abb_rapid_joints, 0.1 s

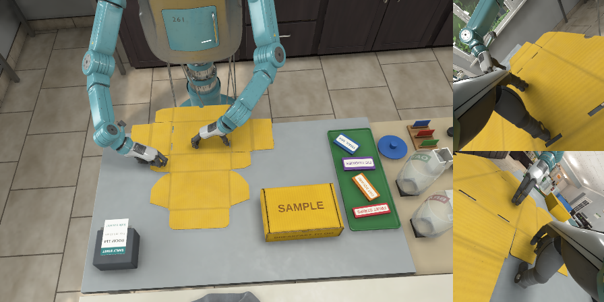R joints 54 23 -43 50 85 -64 -73, 575 -172 782, 3 10 -99, 28 95 11, 29, tips 16 16 107, 16 77 107, 6 44 74. L joints 49 11 -42 66 67 -75 -64, 509 44 795, 2 -1 -100, 4 100 -1, 96, tips 15 12 123, 21 -106 124, 6 -103 123. Torso joints 306. Base. Camera 1277 121 1950, -54 -2 -84, 5 100 -5
T_ROB_R: MoveAbsJ [53.6,22.8,-42.6,50.1,85.2,-64.1,-72.7], vmax, fine, tool0;
T_ROB_R: g_MoveTo 28.9;
T_ROB_R: Set_thumb [15.9,16.4,106.7];
T_ROB_R: Set_index [16.1,77.1,107.1];
T_ROB_R: Set_middle [6.2,43.6,74.3];
T_ROB_L: MoveAbsJ [48.9,11.4,-42.2,66.1,66.7,-75.0,-64.3], vmax, fine, tool0;
T_ROB_L: g_MoveTo 96.0;
T_ROB_L: Set_thumb [15.3,12.2,122.9];
T_ROB_L: Set_index [21.2,-105.7,124.2];
T_ROB_L: Set_middle [5.9,-102.8,123.5];
Set_torso [305.6];
Set_base [0.0,0.0,0.0];

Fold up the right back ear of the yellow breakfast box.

T_ROB_R: MoveAbsJ [54.0,21.5,-42.8,48.5,84.8,-63.6,-72.9], vmax, fine, tool0;
T_ROB_R: Set_thumb [15.8,16.1,106.6];
T_ROB_R: Set_index [15.8,77.2,107.1];
T_ROB_R: Set_middle [6.2,43.6,74.4];
T_ROB_L: MoveAbsJ [49.5,10.1,-44.1,63.0,64.0,-74.7,-63.3], vmax, fine, tool0;
T_ROB_L: Set_thumb [15.3,11.9,123.0];
T_ROB_L: Set_index [21.2,-105.6,124.2];
T_ROB_L: Set_middle [0.9,-109.8,127.5];
Set_torso [304.6];
Set_base [0.0,-0.1,0.0];
